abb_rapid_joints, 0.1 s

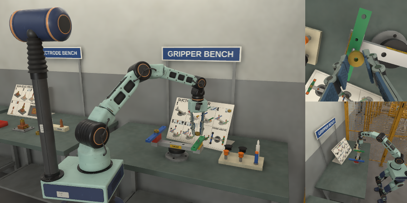R joints 28 48 -26 65 22 70 -71, 501 -412 1030, 3 0 -100, -31 95 -1, 31. Torso joints 404. Base. Camera -952 -464 1581, 95 20 -25, 20 -98 -3
MoveAbsJ [27.9,48.1,-26.0,65.5,21.6,69.7,-71.5], vmax, fine, tool0;
g_MoveTo 30.6;
Set_torso [403.5];
Set_base [0.0,0.0,0.0];

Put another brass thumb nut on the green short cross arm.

MoveAbsJ [30.6,47.1,-20.5,65.6,17.3,68.9,-95.6], vmax, fine, tool0;
g_MoveTo 18.9;
Set_base [0.1,0.0,0.0];
